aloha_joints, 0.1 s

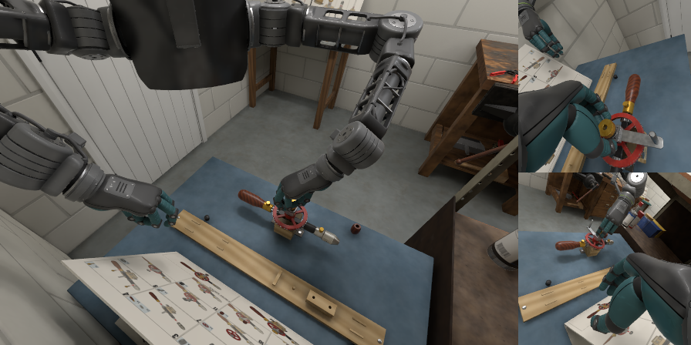R joints 122 45 -134 109 -44 35 132, 486 -124 192, 0 0 -100, 18 98 0, 42, tips 15 18 124, 24 76 125, 6 76 125, -10 40 66. L joints 93 60 -109 105 122 -54 -66, 467 200 122, 1 1 -100, 8 100 1, 32, tips 15 -23 125, 24 -70 125, 6 -70 125, -10 -40 66. Torso joints 423. Base. Camera 785 28 614, -66 16 -73, 23 97 1
[1.631, 1.048, -1.907, 1.825, 2.125, -0.938, -1.154, 0.33, 0.015, -0.023, 0.125, 0.024, -0.070, 0.125, 0.006, -0.070, 0.125, -0.010, -0.040, 0.066, 2.136, 0.790, -2.345, 1.905, -0.772, 0.609, 2.297, 0.44, 0.015, 0.018, 0.124, 0.024, 0.076, 0.125, 0.006, 0.076, 0.125, -0.010, 0.040, 0.066, 0.423, 0.000, 0.000, 0.000]

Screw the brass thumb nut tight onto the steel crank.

[1.772, 1.125, -2.069, 1.979, 1.926, -0.689, -0.683, 0.33, 0.015, -0.023, 0.125, 0.024, -0.070, 0.125, 0.006, -0.070, 0.125, -0.010, -0.040, 0.065, 2.149, 0.786, -2.353, 1.905, -0.760, 0.611, 2.293, 0.44, 0.015, 0.018, 0.124, 0.023, 0.075, 0.125, 0.006, 0.076, 0.125, -0.010, 0.041, 0.065, 0.420, 0.000, 0.000, 0.000]
